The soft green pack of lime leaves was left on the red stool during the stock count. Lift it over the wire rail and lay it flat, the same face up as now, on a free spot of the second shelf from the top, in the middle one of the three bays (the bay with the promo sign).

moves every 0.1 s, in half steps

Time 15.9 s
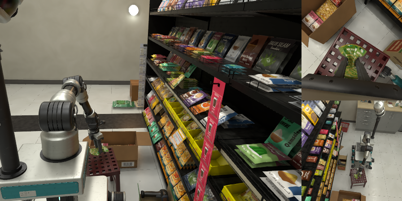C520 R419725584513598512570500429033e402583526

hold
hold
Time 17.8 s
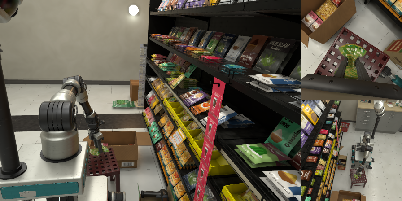C520 R419725584513598512570500429033e402583526

hold
hold
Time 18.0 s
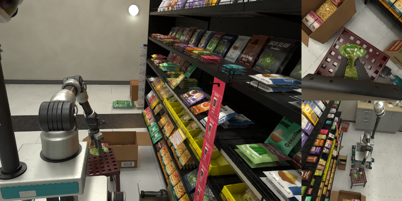C520 R419725584513598512570500429033e402583526

hold
hold
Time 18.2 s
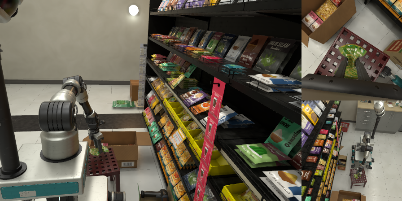C520 R419725584513598512570500429033e402583526

hold
hold
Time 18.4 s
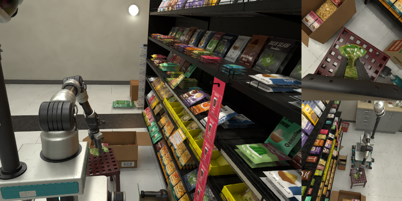C520 R419725584513598512570500429033e402583526

hold
hold
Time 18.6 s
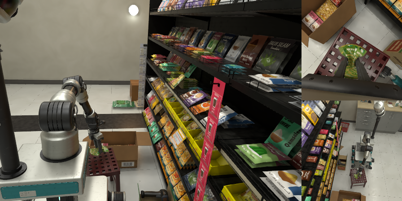C520 R419725584513598512570500429033e402583526

hold
hold
